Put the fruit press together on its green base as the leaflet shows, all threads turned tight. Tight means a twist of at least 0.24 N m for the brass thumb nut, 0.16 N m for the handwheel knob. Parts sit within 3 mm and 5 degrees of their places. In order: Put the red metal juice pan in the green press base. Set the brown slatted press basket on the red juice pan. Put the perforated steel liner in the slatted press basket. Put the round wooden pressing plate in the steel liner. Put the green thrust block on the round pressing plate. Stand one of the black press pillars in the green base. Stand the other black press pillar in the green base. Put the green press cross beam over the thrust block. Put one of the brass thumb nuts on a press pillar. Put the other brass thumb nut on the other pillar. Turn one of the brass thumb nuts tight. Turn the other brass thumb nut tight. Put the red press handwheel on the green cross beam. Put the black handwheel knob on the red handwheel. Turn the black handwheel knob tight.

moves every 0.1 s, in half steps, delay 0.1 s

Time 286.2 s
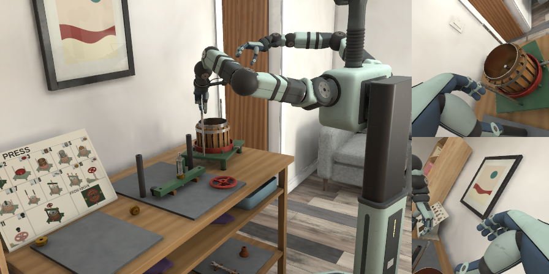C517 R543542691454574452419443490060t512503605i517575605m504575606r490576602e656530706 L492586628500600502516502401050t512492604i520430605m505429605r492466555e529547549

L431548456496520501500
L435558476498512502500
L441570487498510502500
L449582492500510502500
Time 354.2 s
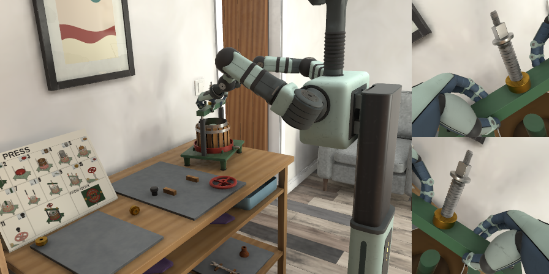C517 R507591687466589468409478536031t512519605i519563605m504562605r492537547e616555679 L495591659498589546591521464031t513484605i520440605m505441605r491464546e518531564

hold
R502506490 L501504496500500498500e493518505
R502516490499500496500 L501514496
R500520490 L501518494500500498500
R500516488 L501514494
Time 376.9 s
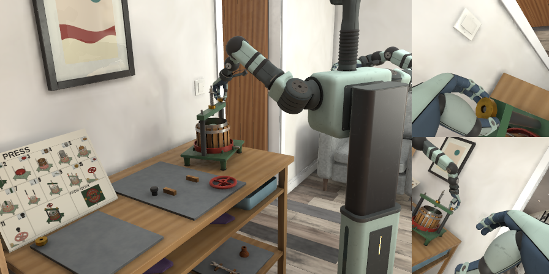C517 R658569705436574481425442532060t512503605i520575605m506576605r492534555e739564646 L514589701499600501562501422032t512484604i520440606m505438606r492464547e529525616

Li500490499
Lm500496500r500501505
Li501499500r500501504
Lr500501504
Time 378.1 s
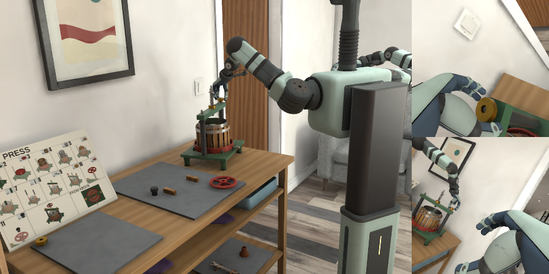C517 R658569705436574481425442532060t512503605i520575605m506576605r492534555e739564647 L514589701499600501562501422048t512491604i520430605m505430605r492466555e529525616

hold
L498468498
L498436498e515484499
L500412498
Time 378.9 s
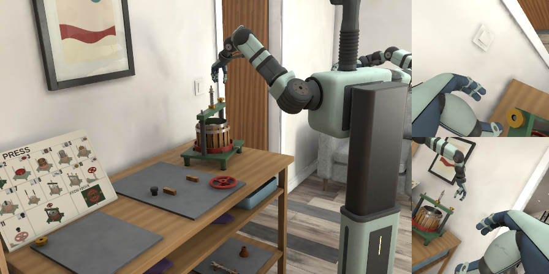C517 R658569705435574481425442532060t512503605i520575605m506576605r492534555e739565646 L514565701499600501562502422048t512491604i520430605m505430605r492466555e535518615

hold
L497498495
hold
hold
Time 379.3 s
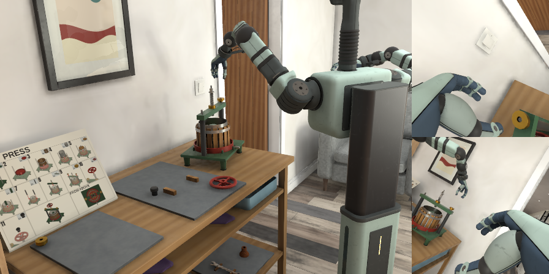C517 R658569706436574481425443532060t512503605i520575605m506576605r492534555e739565647 L514562701499600501562501422048t512491604i520430605m505430605r492466555e538517615

hold
B499503502
B497511506
B494523513
B491535520
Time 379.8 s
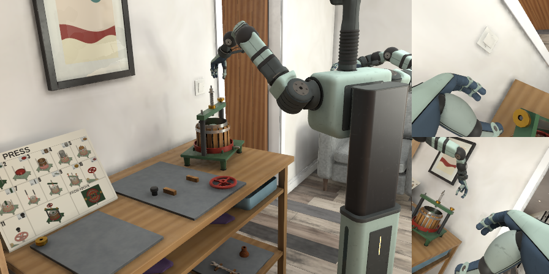C517 R657569705435574480425442531060t512503605i520575605m506576605r492534555e737565646 L512561700498600501563501422048t512491604i520430605m505430605r492466555e536517613

B488545526
B485553531
B483559534
B483561535
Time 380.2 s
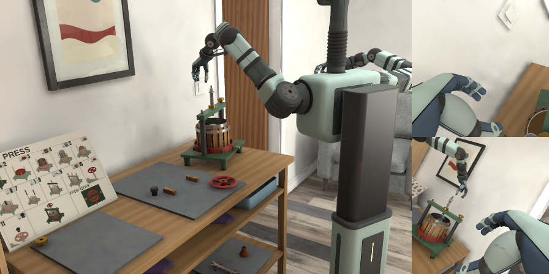C517 R631569694437574476422443525060t512503605i520575605m506576605r492534555e716565642 L487562678499600501568501427048t512491604i520430605m505430605r492466555e518517594

B483561535
B483558534
B484555532
B487547528
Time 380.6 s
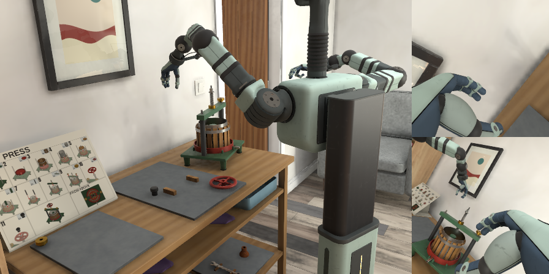C517 R598569676440574469420443517060t512503605i520575605m506576605r492534555e688565633 L457562645499600501576501435048t512491604i520430605m505430605r492466555e497517565

B489539523
L504500501 B493527516
B496516509
hold
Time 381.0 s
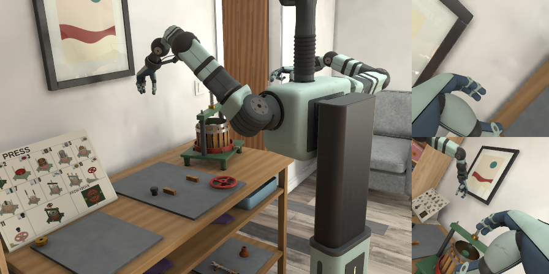C517 R576568661443574465419443511060t512503605i520575605m506576605r492534555e670565626 L437562621499600501580501440048t512491604i520430605m505430605r492466555e484517545

hold
hold
hold
hold
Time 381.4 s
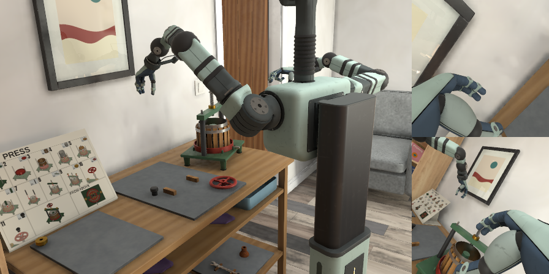C517 R576569662443574465419442511060t512503605i520575605m506576605r492534555e669565626 L438562621499600500580501440048t512491604i520430605m505430605r492466555e483517544

hold
hold
hold
hold
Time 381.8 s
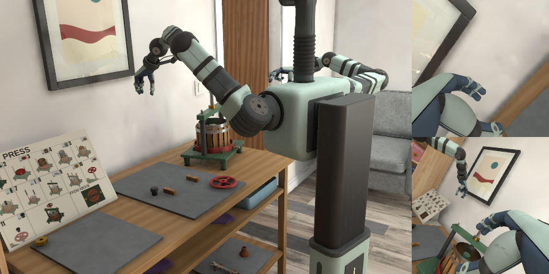C517 R575569661443574465419443511060t512503605i520575605m506576605r492534555e669565626 L437562620499600501580501441048t512491604i520430605m505430605r492466555e483517543

hold
L484518466500496500500
L467536437500494500500
L455548416502492500500
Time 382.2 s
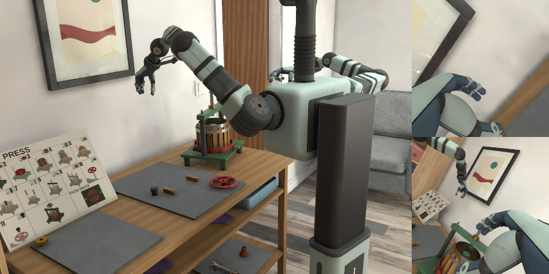C517 R576569662443574465419442511060t512503605i520575605m506576605r492534555e669565626 L437562620498600500580502441048t512491604i520430605m505430605r492466555e482517541

L454550412502490500500
L456552412500490498500
L457552415500490498500
L457552416500490500500
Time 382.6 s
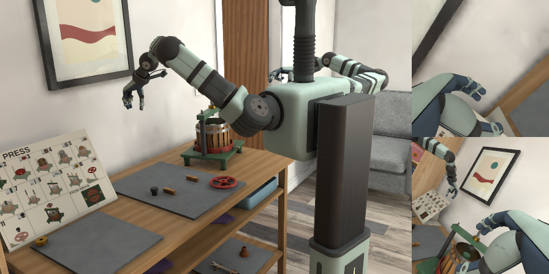C517 R575569661443574465419442511060t512503605i520575605m506576605r492534555e669565626 L426574601499600501585501447048t512491604i520430605m505430605r492466555e472520525

L455554414498490500500
L454554412498488500500
L454554412500488500500e475542440
L454552412500490500500
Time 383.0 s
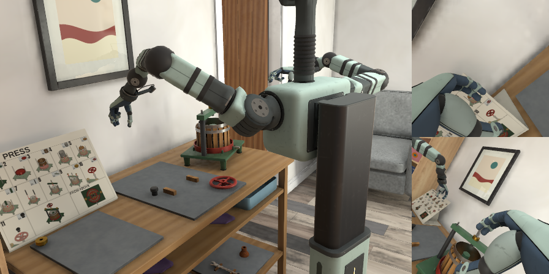C517 R576569662443574465419442511060t512503605i520575605m506576605r492534555e669565626 L417586583499600500589501454048t512491604i520430605m505430605r492466555e466526512

L454554412500490500500
L456552412500490500500
L456552412500490500500
L455552414498490502500
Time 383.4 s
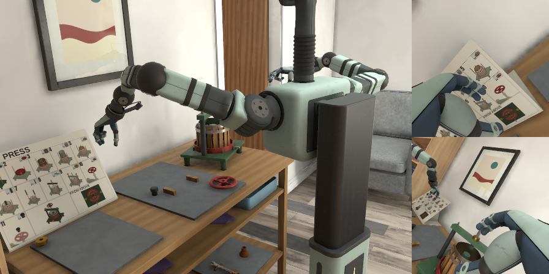C517 R575569661443574465419442511060t512503605i520575605m506576605r492534555e669564626 L408597567499600501592501460048t512491604i520430605m505430605r492466555e463536498

L456554412498490502500
L456552412500490500500
L455552414500488500500
L455552414500488500500
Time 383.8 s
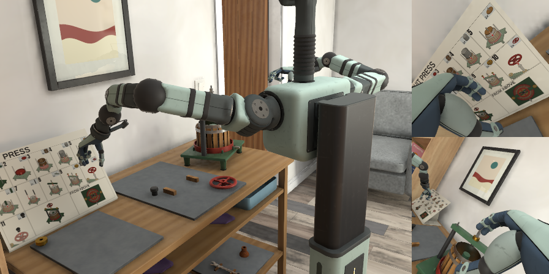C517 R575569661443574465419442511060t512503605i520575605m506576605r492534555e669564626 L396610547500600500595500467048t512491604i520430605m505430605r492466555e462545488

L458554413500490500500
L458554413500490500500e503542476
L457552415500490502500e498536487
L457552415500490502500e494528499
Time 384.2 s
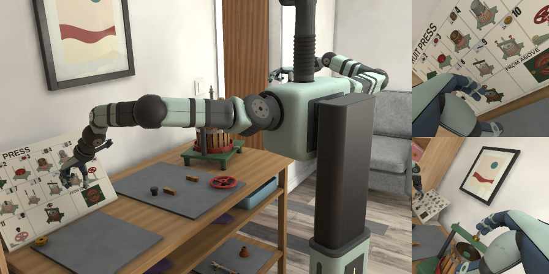C517 R575569661443574465419443511060t512503605i520575605m506576605r492534555e669564626 L386622529500600500597500475048t512491604i520430605m505430605r492466555e462554482

L457552415498490500500
L457552416500490500500
L456550418500490502500
L460548423500490502500
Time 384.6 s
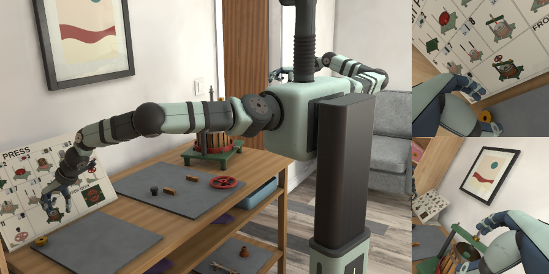C517 R575569661443574465419443511060t512503605i520575605m506576605r492534555e669564626 L376634511501600500598499482048t512491604i520430605m505430605r492466555e461559483

L467538439502492500500
L484522464
L498506487500500502500
L502498498
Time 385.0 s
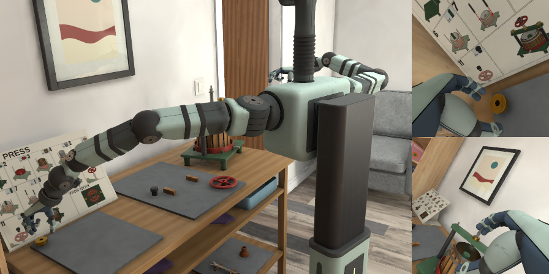C517 R575569661443574465419443511060t512503605i520575605m506576605r492534555e669564626 L369643498501600501599499488048t512491604i520430605m505430605r492466555e458565490

hold
hold
hold
hold
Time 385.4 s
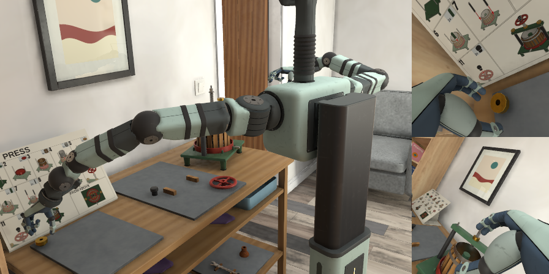C517 R575569661443574465419442511060t512503605i520575605m506576605r492534555e669564626 L369643498500600500599500488048t512491604i520430605m505430605r492466555e458565490

L504498499
L506498501
hold
hold
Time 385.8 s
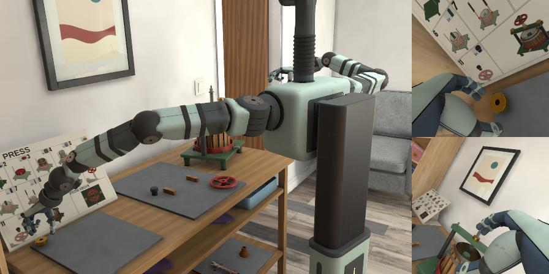C517 R575569661443574465419443511060t512503605i520575605m506576605r492534555e669564626 L369643498500600500599500488048t512491604i520430605m505430605r492466555e458565490

hold
L491512506
L481528515
L485540515
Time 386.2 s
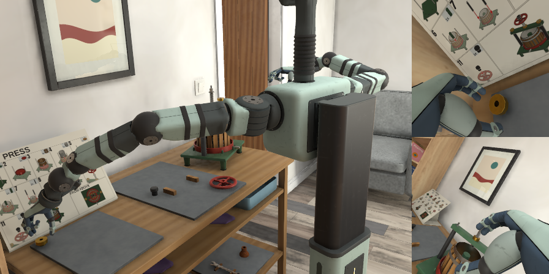C517 R575569661443574465419442511060t512503605i520575605m506576605r492534555e669564626 L368644498500600500599500488048t512491604i520430605m505430605r492466555e457566492

L497538507
L502522500
hold
hold
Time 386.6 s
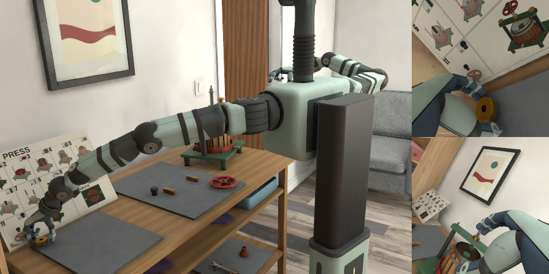C517 R575569661443574465419443511060t512503605i520575605m506576605r492534555e669564626 L366651500500600500599500488048t512491604i520430605m505430605r492466555e456575498

Lt500498500i500502500m500502500
Lt500494500i500505500m500505500
L502498500i500505500
Lt500495500i500505500m500505500
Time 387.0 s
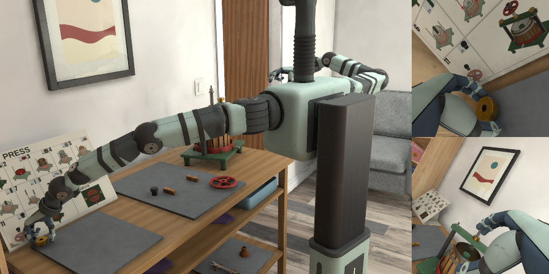C517 R575569661443574465419443511060t512503605i520575605m506576605r492534555e669564626 L366651500500600500599500488042t512488604i520433605m505433605r492466555e456575498

Lt500496500i500505500m500505500
Lt500496500i500505500m500505500
Lt500496500i500505500m501500500
Lt500496500i500505500
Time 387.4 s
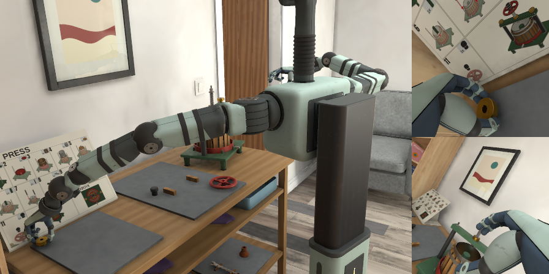C517 R575569661443574465419443511060t512503605i520575605m506576605r492534555e669564626 L366651500500600500599500488032t513484604i520439605m505438606r492466555e456575498

Lt500501500i500501500m500501500
Lt500496499i499502499m500504499
Lt501490498i499504499m499507498r500500498
Lt501486497i499506499m500507498
Lr500500497
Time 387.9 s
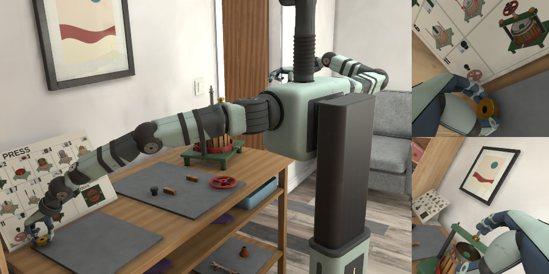C517 R575569661443574465419443511060t512503605i520575605m506576605r492534555e669564626 L366651500500600500599500488030t513483604i520441605m505439605r492466555e456575498

Li500507499
Lr500500498
Lr500500498
Lr500500498
R498500500502498500500t500501500i500498500m500498500 L504492501t500492499i499504499m500505499r500500498
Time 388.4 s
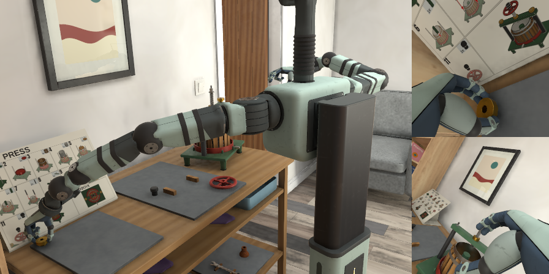C517 R575569661443574465419443511060t512503605i520575605m506576605r492534555e669564626 L366651500500600500599500488029t513482604i520442605m506440605r492466551e456575498

R473504503507492493500t500504500i500495500m500495500 L511470508r500500498
R446508506512486488500i500495500 L519448520500502500500r500499498
R429508509517482485500t500504500i500496500m500496500 L537444542500504500500t501491498m499504499e514436448
R423510510519480483500 L556452561500508498500t501489498i499505499m499505499r500499499e520454439
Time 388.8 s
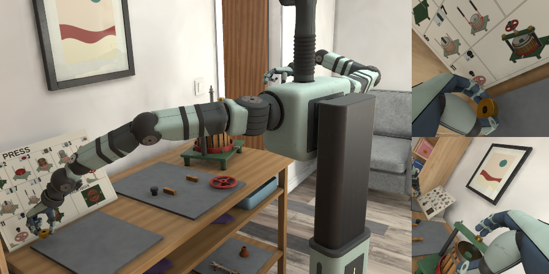C517 R567570662450579466415447501053t512506605i520571605m506571605r492534555e663562631 L369644503500600500599500487029t513483604i520442605m506440605r492466548e457567494

R419512509522480482500t501500500m500499500 L567452576500510498500t501487497r500499499e523466443
R419512509522480482500t501500500 L569452578500510500500i499506498m500506498
R423512508519480483500t501511499i500494500m500494499r500500499 L569454576500510500500r500499499
R431508507519482485500t499500500i501500500m500499500r500500501 L565454575500510500500
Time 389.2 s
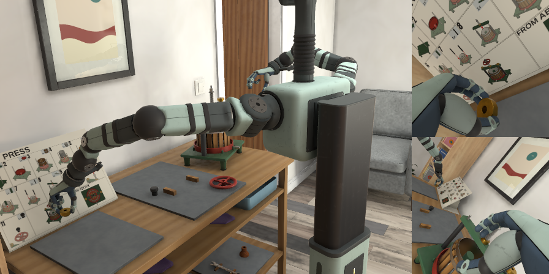C517 R550573665466590472410460481050t513507605i520569605m506570605r492534555e644553643 L383635520500600500598500480029t513482604i520441605m505440605r492465547e461560482

R456506504514490490500t499500500i500501500m500501500 L565454575500510500500
R485502501r500500501 L569454578500510498500
Rt500499500 L571452579500510498500
R508498500500500502500 L571450579502510500500
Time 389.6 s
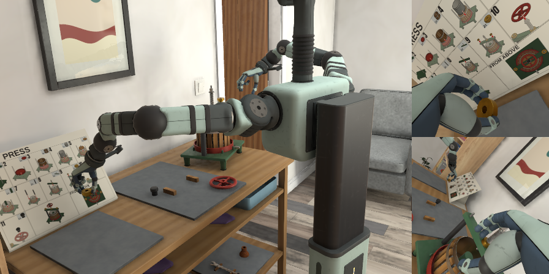C517 R541575666473594477410467472047t512509605i520569605m506569605r492534556e631547646 L396626536500600500596500473029t513482604i520442605m505440605r492464547e463558479

L569454578502510500500
L567456578500510498500
L567458578500510498500
L568456580500510498500
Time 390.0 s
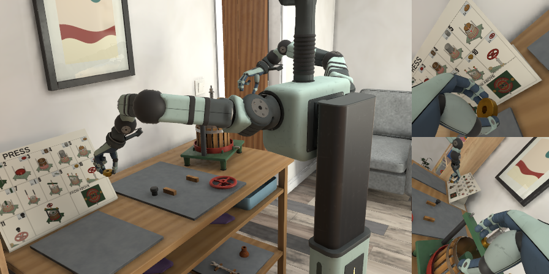C517 R542575666473593477410467472048t512509605i520569605m506570605r492534556e631547646 L411616553500600500594500466029t513482604i520442605m505440605r492464547e462550485

L569456578500510500500
R504498499 L569454578502510500500
L569454578502510498500
L567456576500510498500e509456569
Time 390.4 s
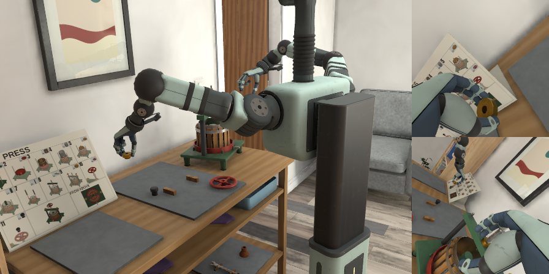C517 R542575666473593477410467472048t512509605i520569605m506570605r492534556e631547646 L423608568500600500592500460029t513482604i520442605m505440605r492464547e462538497

L565456575500510500500e513460570
L567456578500510500500t499488497
L569456578500510498500
L567456576500510498500
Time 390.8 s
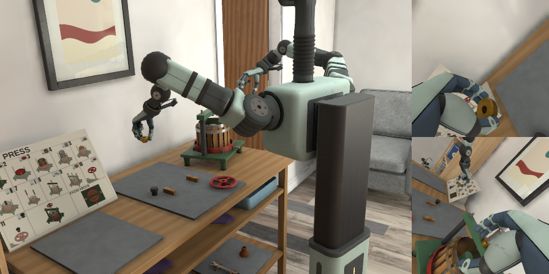C517 R542575666473593477410467472048t512509605i520569605m506570605r492534556e631547646 L439598587500600500588500453029t512482604i520442605m505440605r492464547e465528511

L567454574502510500500
L567454576502510500500
L565456575502510500500
L565456575500512500500e538482568
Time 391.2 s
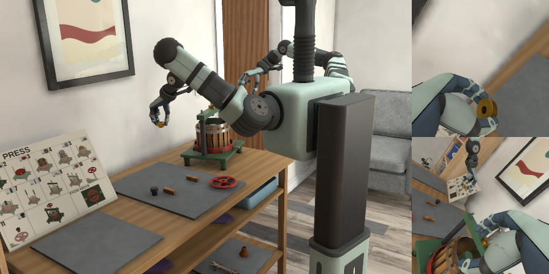C517 R542574666473593477410467472048t512509605i520569605m506570605r492534556e631547646 L453588603500600500584500446029t512482604i520442605m505440605r492464547e472520526

L565456575500510498500
L565458573500510498500
L561460566502510500500
L554464559502508500500
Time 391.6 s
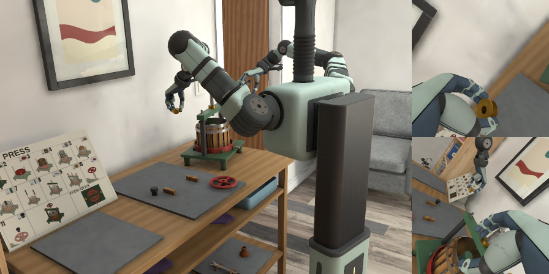C517 R542575667473593477410467472048t512509605i520569605m506570605r492534556e631547646 L467579620500600500580500440029t512482604i520442605m505440605r492464547e482516540

L534476535
L510490510500502500500
Lt501487498
hold
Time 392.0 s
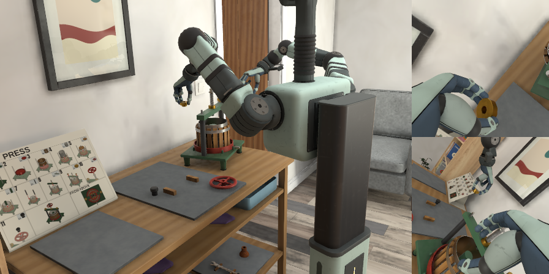C517 R543575667472593477410467472048t512509605i520569605m506570605r492534556e632547646 L473575627500600500578500438029t512482604i520442605m505440605r492464547e488514547

hold
hold
L503498496
L501498494
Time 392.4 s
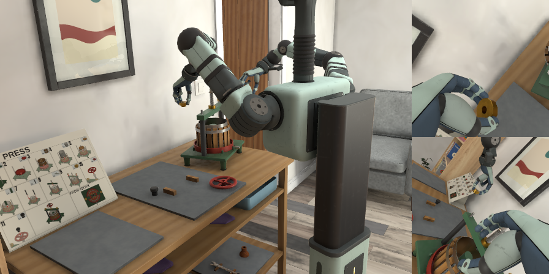C517 R542575666473593477410467472048t512509605i520569605m506570605r492534556e631547646 L473575627500600500578500438029t512482605i520442605m505440605r492464547e488514547

R501498494
R499498494 L497498495
hold
hold
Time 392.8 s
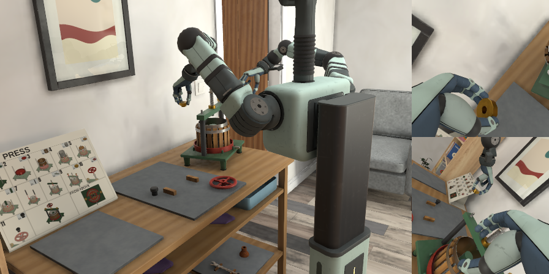C517 R542574666472593477410467472048t512509605i520569605m506570605r492534556e632547646 L473575626500600500578500438029t512482605i520442605m505440605r492464547e488514546

B500499501
B501493505
B503483510
B504472516
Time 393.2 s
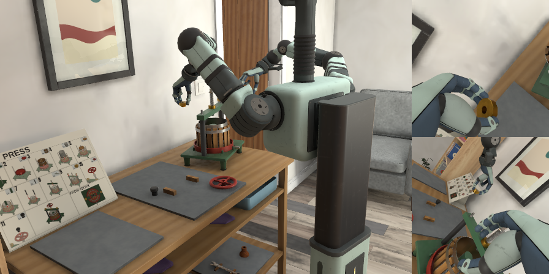C517 R542574667473593477410467471048t512509605i520569605m506570605r492534556e632547647 L473575626500600500579500438029t512482605i520442605m505440605r492464547e489514547

B506463522
B508455527
B509449530
B509445533
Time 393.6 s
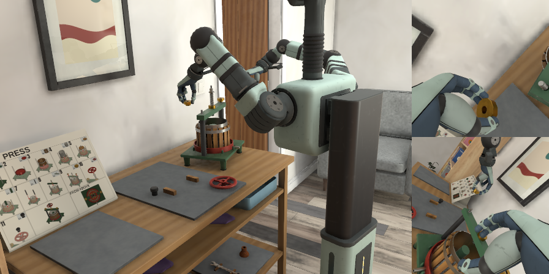C517 R544575677474593475412467465048t512509605i520569605m506570605r492534556e634547661 L478575632500600500583500444029t512482605i520442605m505440605r492464547e498514552

Lt502487497i499505499 B510443534
B510443534
B510445533
B509449531
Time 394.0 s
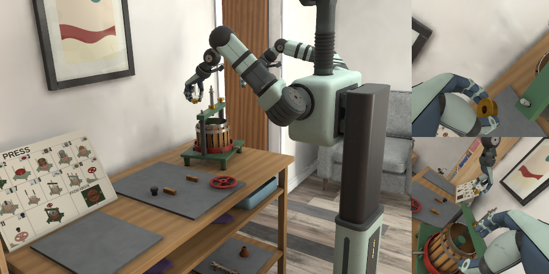C517 R546575691477593472416467456048t512509605i520569605m506570605r492534556e637547685 L485575640500600500588500453029t513482604i519441605m505440605r492464547e513514562

B508454528
B506460524
B505469519
B504478514
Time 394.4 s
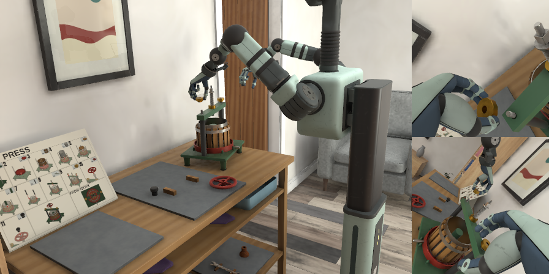C517 R547575702479593471420466451048t512509605i520569605m506570605r492534556e638547704 L489576646500600500591500459029t513482604i519441605m505440605r492464547e524514571

B502489507
hold
hold
hold
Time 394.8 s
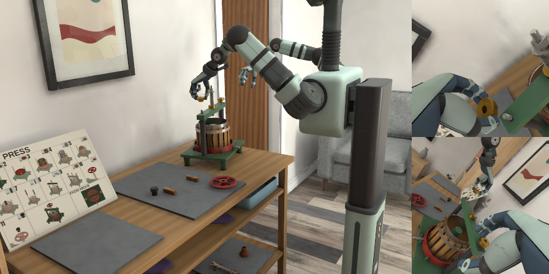C517 R546575705480593470421467448048t512509605i520569605m506570605r492534556e637547710 L490576647500600500592500462029t513482604i519441605m505440605r492464547e527514574

Lt499488497i500506499
hold
hold
hold
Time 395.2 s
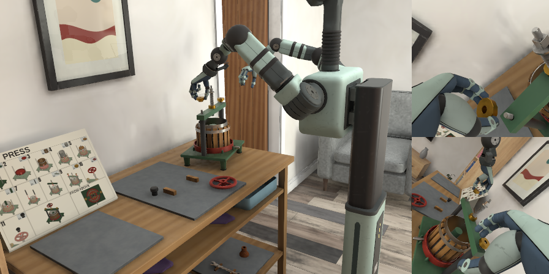C517 R546575704480593470421467448048t512509605i520569605m506570605r492534556e637547710 L490575647500600500592500462029t512482604i520441605m505440605r492464547e527514574

hold
hold
R471502490509492496500 L503522494
R439508486518484491500 L505544495
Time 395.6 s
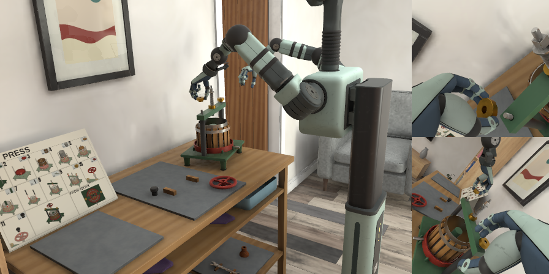C517 R546575705480594471421467448048t512509605i520569605m506570605r492534556e638547710 L490576647500600500592500462029t512482604i520442605m505440605r492464547e527514574

R420512483522480490500 L499536496500502500500
R414514482525478488500
R416512482525478488500
R422508483524480490500
